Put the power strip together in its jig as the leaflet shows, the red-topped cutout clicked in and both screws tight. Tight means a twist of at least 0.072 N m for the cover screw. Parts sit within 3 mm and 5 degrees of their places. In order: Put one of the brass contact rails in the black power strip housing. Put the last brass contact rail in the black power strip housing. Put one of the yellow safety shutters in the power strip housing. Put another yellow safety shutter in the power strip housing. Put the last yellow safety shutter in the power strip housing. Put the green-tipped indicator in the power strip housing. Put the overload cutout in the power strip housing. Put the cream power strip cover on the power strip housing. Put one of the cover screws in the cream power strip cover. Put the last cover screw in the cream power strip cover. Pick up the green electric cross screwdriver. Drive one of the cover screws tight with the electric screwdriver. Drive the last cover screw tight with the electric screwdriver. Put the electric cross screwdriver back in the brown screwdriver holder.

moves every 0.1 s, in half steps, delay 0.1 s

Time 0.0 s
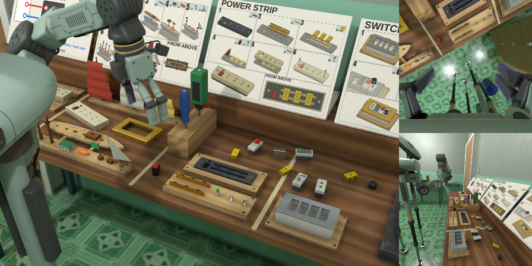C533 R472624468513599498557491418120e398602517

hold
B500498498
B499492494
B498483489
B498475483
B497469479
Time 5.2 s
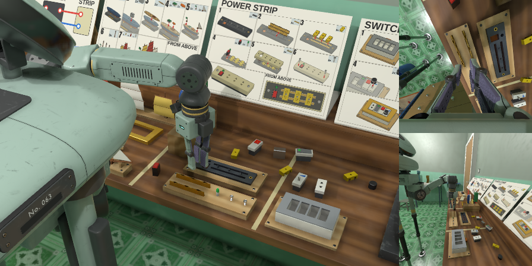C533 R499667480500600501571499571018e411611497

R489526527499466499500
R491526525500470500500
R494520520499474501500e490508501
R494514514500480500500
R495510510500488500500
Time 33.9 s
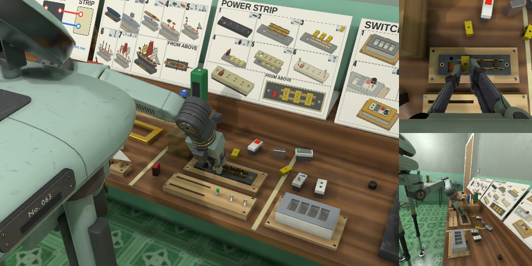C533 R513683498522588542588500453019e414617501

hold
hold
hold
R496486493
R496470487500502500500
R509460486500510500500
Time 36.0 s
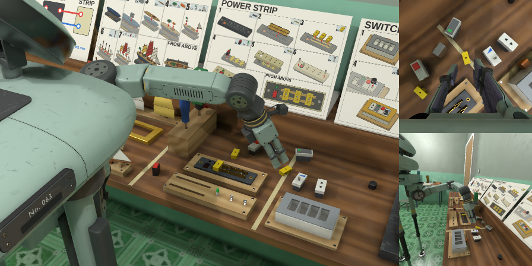C533 R554677499542589515535500406034e439625507

hold
hold
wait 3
R501502499501494499500
R503506497501488499500
R506508497500482500500
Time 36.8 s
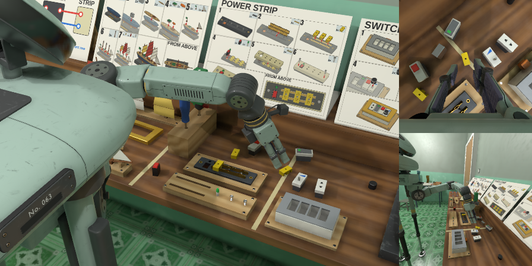C533 R555678499543589516536499407034e440626507

R507510496500480503500
R506510495501478501500
R506510495500478500500
R506510497500480500500
R507512499500480500500
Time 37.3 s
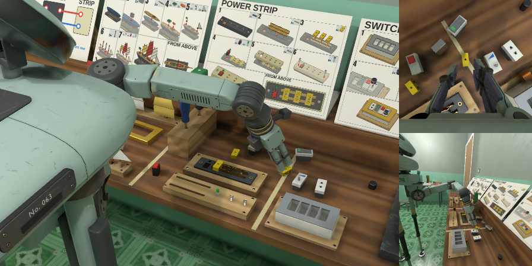C533 R556680498539589524553500415034e445623507

R510520502
R511526506500496500500
R511530509500498500500
R511526509
R505516506
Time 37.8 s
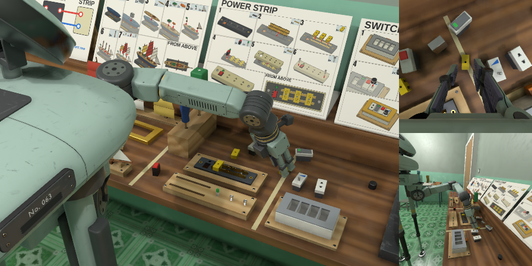C533 R559686499536589527561500421034e450625507

R501504501
hold
hold
R500500500500500500466
hold
hold
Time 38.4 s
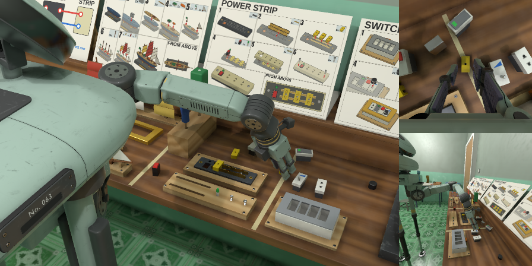C533 R560688499536589528561500421032e451626507

hold
hold
hold
hold
hold
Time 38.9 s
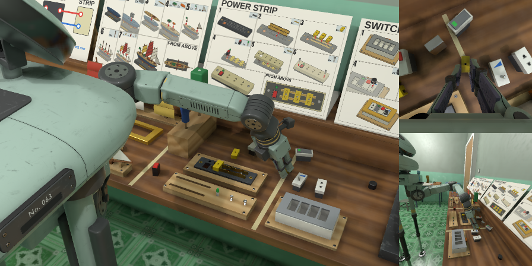C533 R560688499536589528561500421017e451626507

hold
hold
R500482500
R500464500
R493444498500498500500
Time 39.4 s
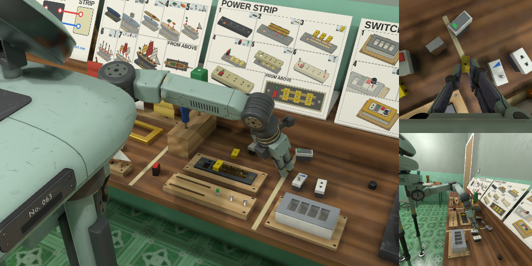C533 R560685499536589528561500421017e450626507

R482436498500494500500
R453442494500486500500
R427460492500476500500
R408478490500470500500
R401494488499468501500
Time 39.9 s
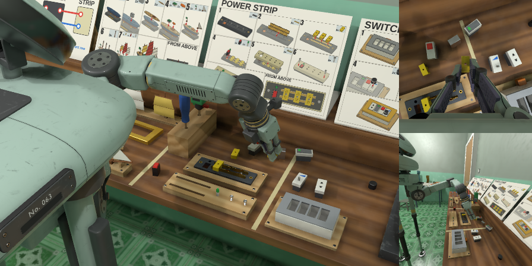C533 R545671498532589533573499431017e439616505

R398506488500468503500
R404514488500470503500e441494492
R418526489499474501500
R438534492499480501500
R466534496499488501500
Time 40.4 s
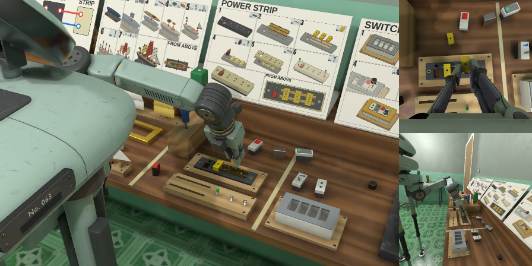C533 R523675495523589540587500450017e426614503

R487526498
R497514500
hold
hold
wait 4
R500506500500498500500
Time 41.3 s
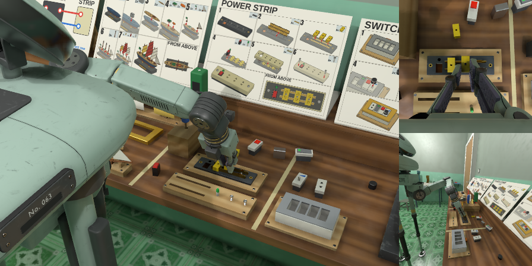C533 R521679494522589540588500453017e424615503

R501510499
R501512499
R500510500
hold
hold
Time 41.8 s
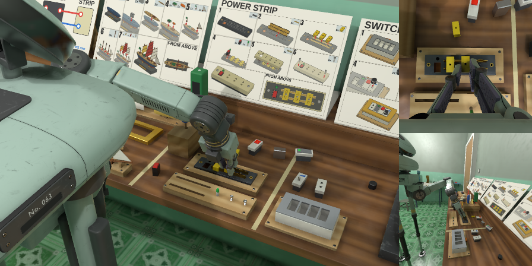C533 R521682494521589540589500454017e424616503

hold
R500506500
R500510500
R500508500
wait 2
R500502500500500500510
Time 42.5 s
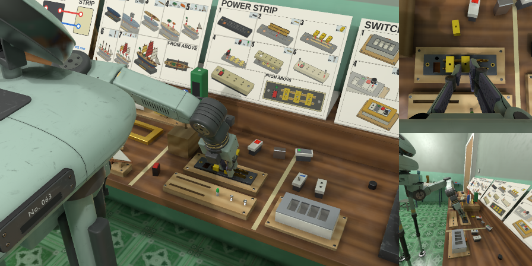C533 R521683494521589540589500454017e424617504

R500502500500500500505
hold
hold
hold
hold
R496486493
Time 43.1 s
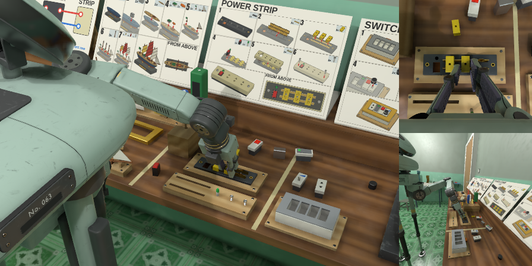C533 R521683494521589540589500454022e424617504

R493472490
R498462504500498500500
R506460527499496501500
R514474556499492501500
R520492577500490500505
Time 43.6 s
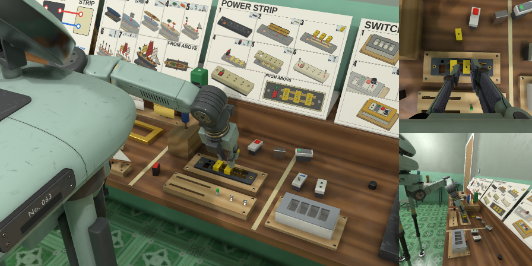C533 R521675497520589540590500455022e423614502

R520506577500490500500
R518512563500492500500
R511512541500494500500
R506508527
hold
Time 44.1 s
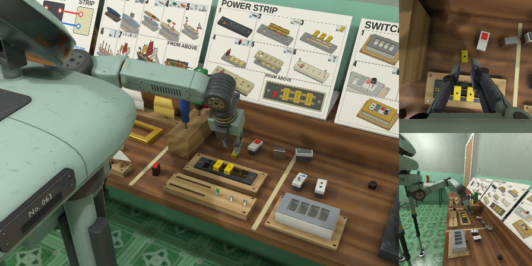C533 R525677514517590541593500463026e426616504

R500502503
hold
hold
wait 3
R504514504500496500500
R507530510500494500500
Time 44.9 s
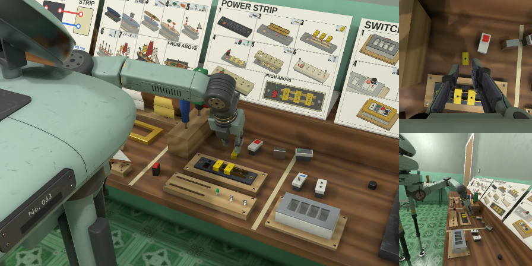C533 R525677515517590541593500463027e426617504

R508536514
R505536514
R505532514
R504526513
R501516507
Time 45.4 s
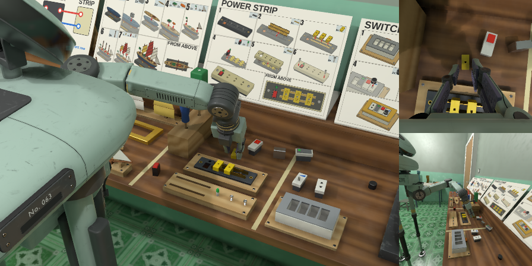C533 R527686518516590542594500465027e428621505

R501506501
hold
hold
R500500500500498500473
hold
hold
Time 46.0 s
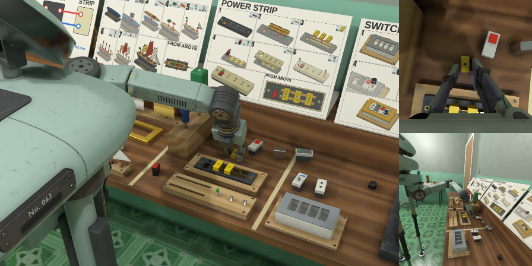C533 R527688519515590542594500465027e429622506

hold
hold
hold
hold
hold
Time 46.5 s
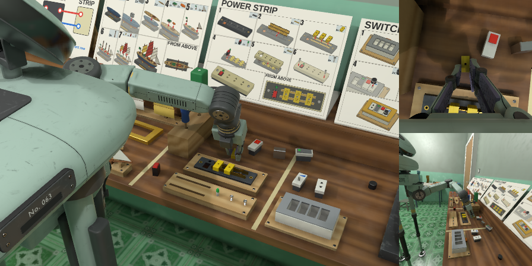C533 R527688519515590542594500466017e429622506

hold
hold
R500482500
R500462500
R500444494500502500500
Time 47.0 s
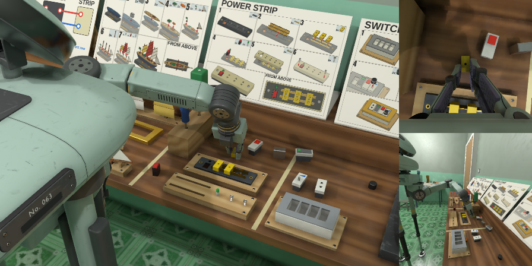C533 R527686519515589542594500466017e429621506

R499436484
R500444453500506500500
R504466422500510500500
R506488407501512501500
R504504403500514500500
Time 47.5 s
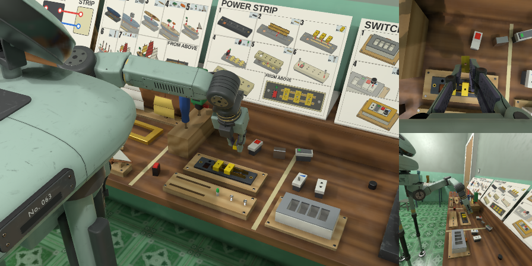C533 R528673507518589541592500460017e428614503

R503518418500512500500
R503528439499508501500
R501532466499504501500
R500528486
R500514497
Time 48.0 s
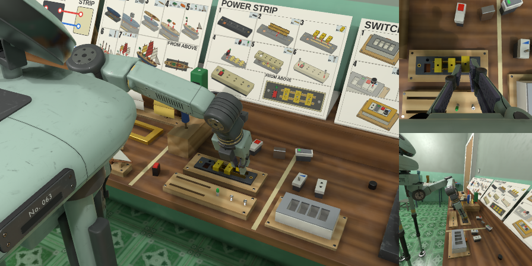C533 R528679490521589540589500454017e434613504

hold
hold
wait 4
R500506500
R500510500
R500512500
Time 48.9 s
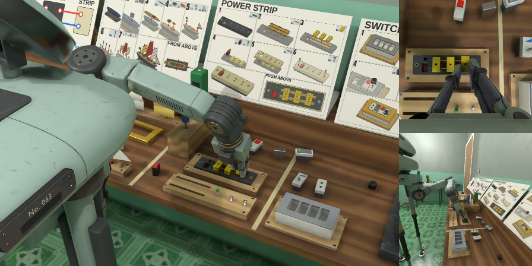C533 R528680490521589540589500453017e434614504

R500510500
hold
hold
hold
R500506500
R500512500
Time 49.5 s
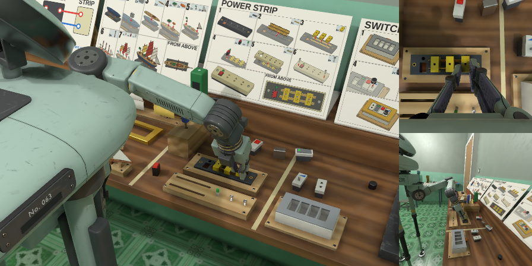C533 R528682490521589540589500453017e435615504

hold
hold
R500502500500500500510
R500502500499500501505
R500502500
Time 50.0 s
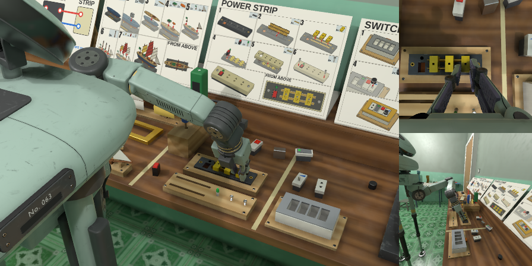C533 R528683490521589540589500453021e435616504

hold
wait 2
R496484493
R491468484500498500500
R480460470500490500500e500490497
R467460457500480500500e508506503
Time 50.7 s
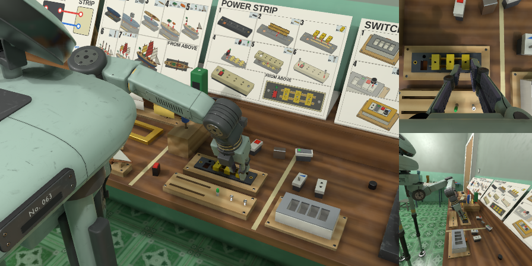C533 R528680489520589540589500454022e434614504

R458472446497472500500e517502501
R452486440496468501503e523486495
R456498445497470503500e527480494
R462506454499472501500
R474508467499480501500
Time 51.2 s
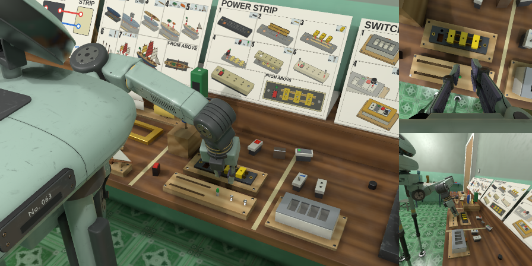C533 R517674475511590542597500476025e438612503

R484508480499488501500
R492504488499494501500
hold
R500500500
hold
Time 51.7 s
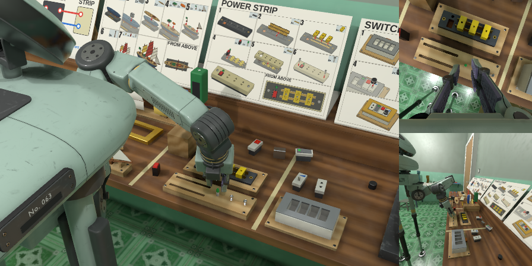C533 R513675470506591542599500486025e441610503

hold
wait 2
R501510504
R501520510
R501526513
R502526511
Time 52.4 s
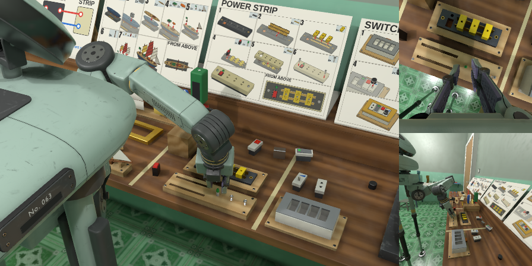C533 R513679471506591542599500486025e441612503

R501522510
R501516507
R501510504
hold
hold
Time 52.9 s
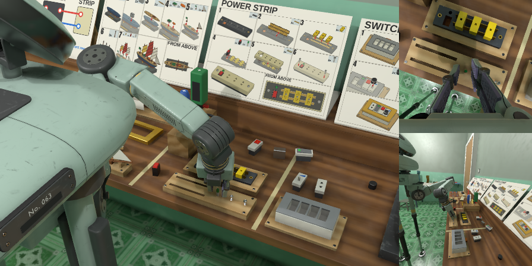C533 R513683473506591542599500486025e441614504

R499498499500500500475
hold
R500500500
hold
hold
hold
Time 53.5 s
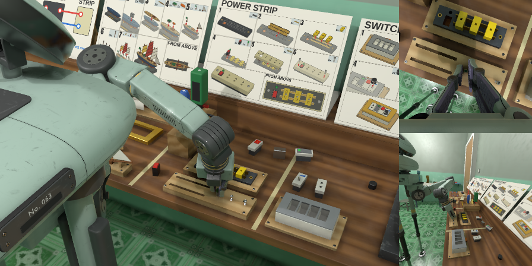C533 R513683473506591542599500486008e441614504

hold
hold
hold
hold
R500482500
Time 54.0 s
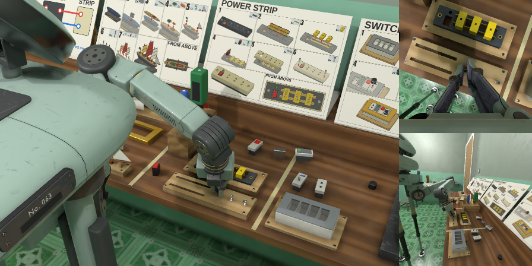C533 R513683473506591542599500486006e441614504

R498462504
R496450525500506500500
R494452552500514500500
R492464579500522500500
R490484594500526500500e408538499
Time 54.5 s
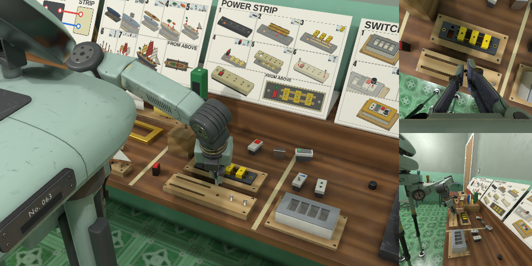C533 R512672481509591541598500479006e427613503

R488498604500528500500e411548496
R488506602501528499500e421548492
R489518587503524500500
R492528568503518500500
R495530538501510499500
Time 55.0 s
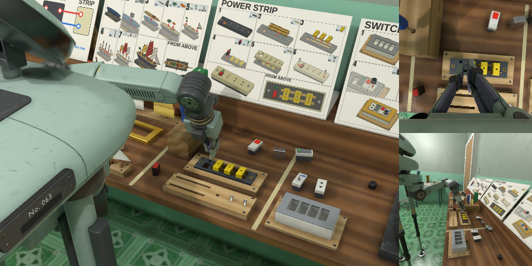C533 R510673504517591538591500458006e411623501

R500526514
R500516503500502500500
hold
hold
hold
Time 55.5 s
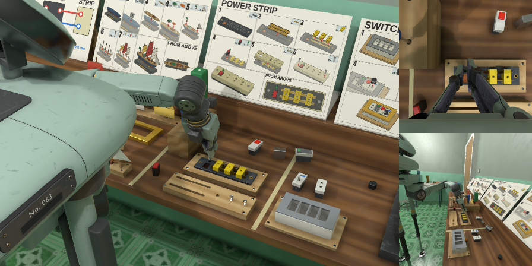C533 R509678509520591537589500453006e408627501

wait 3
R501508499
R501518499
R500522500
R500518500
hold
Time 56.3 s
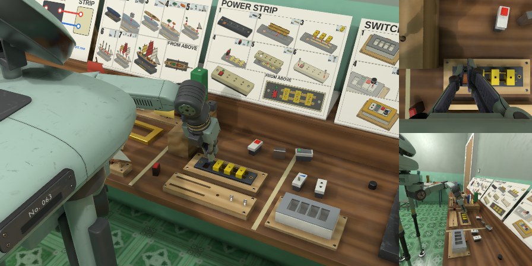C533 R509682509519591537589500454006e408628501

hold
R500502500
hold
R500502500500500500510
R500502500500500500506
hold
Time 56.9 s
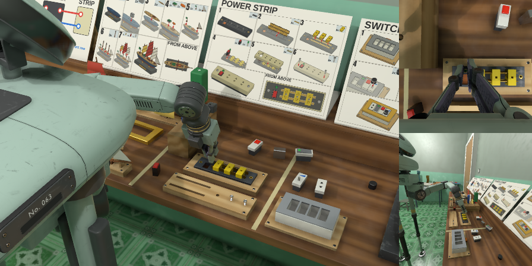C533 R509682509520591537589500454011e408629502

hold
hold
hold
hold
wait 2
R496484493
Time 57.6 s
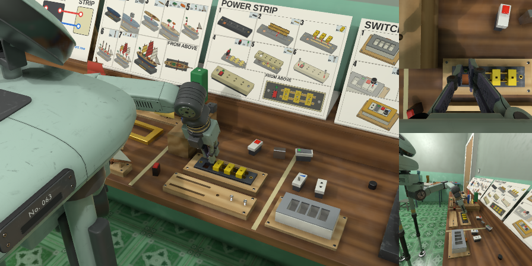C533 R509682509520591537589500453013e408629502

R489468486
R468456481499494501500
R444454478494488503500
R423466476490482504500
R407480477489478505521
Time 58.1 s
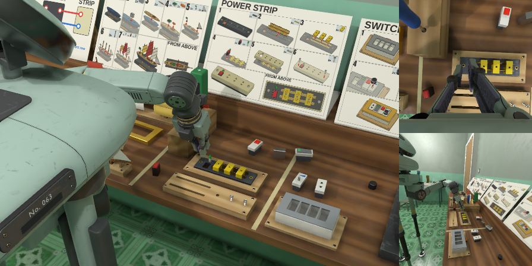C533 R500673504517592536591500459013e403625498

R402494477487476507500
R399502477486476505500
R410510480487478504500
R427516484490482504500
R448516486493488504500
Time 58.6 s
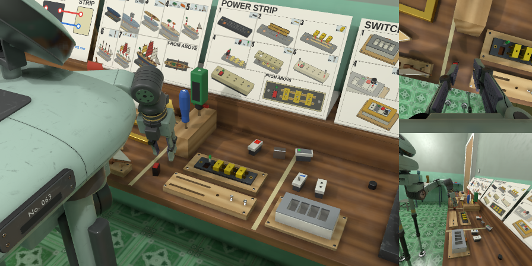C533 R476672498507596528598499478034e383626486

R466512490494492503500
R485506495
hold
hold
hold
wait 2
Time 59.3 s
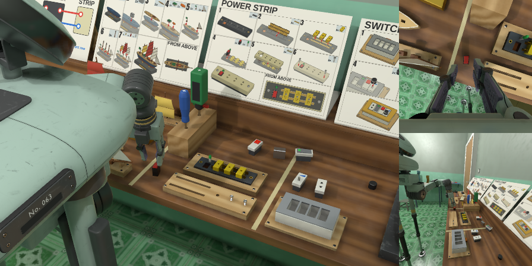C533 R470675497504597525598500483034e377628481

hold
R501512507500504500500
R504526513500510500500e500528506
R505534514
R504536513500504500500
R501534510
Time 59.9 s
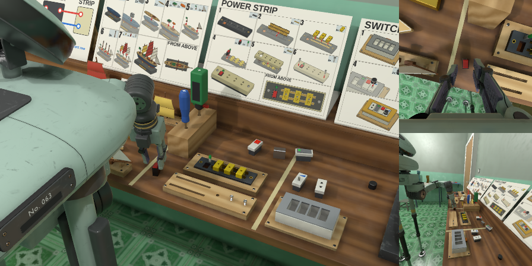C533 R470680499506597525598500478034e377632482

R501528507500502500500
R501516504
hold
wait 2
R500500500
R500500500500500500466
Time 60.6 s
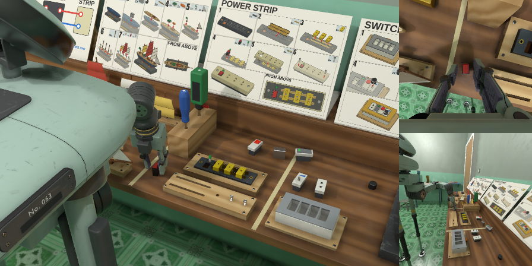C533 R471685501506597525597500477034e377635482

hold
hold
hold
hold
hold
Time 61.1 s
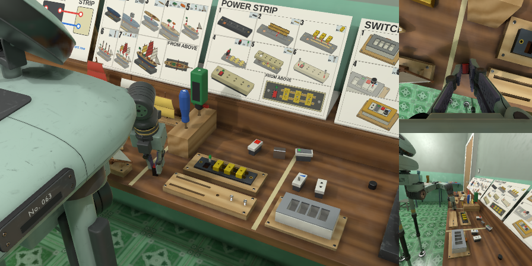C533 R471685501506597525597500477016e377635482

hold
hold
hold
hold
R500484500
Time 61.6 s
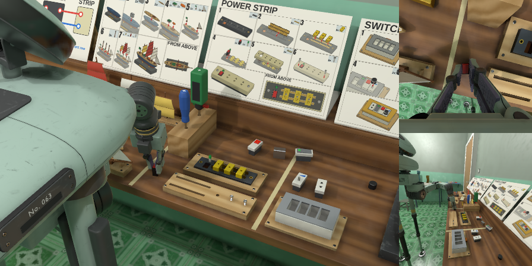C533 R471685501506597525597500477015e377635482

R500466500
R504448499
R514440500500502500500
R539450504500508500500
R569464506500514500500
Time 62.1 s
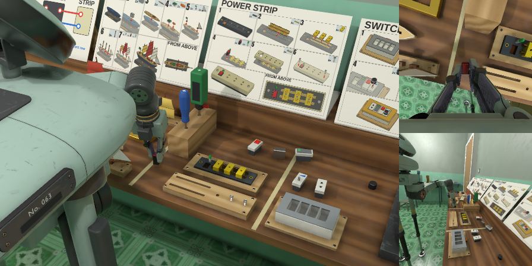C533 R474672501507597525597500475015e381628485

R589484507500518500500
R592500507500520500500
R593510509501520499500
R592516507500518497500
R572526504500514497500
